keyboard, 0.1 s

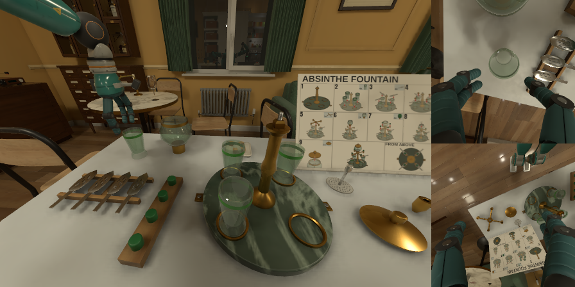R 343 -158 17, 0 100 0, -91 0 42, 126, tips 0 -75 146, 12 74 147, -12 74 147. L -298 177 430, 0 100 0, 16 0 -99, 74, tips 0 46 146, 12 -45 147, -12 -45 147. Base. Head 25 30. Camera 301, 0 50 87, 100 0 0

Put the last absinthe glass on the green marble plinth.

L> d7 r3 w1
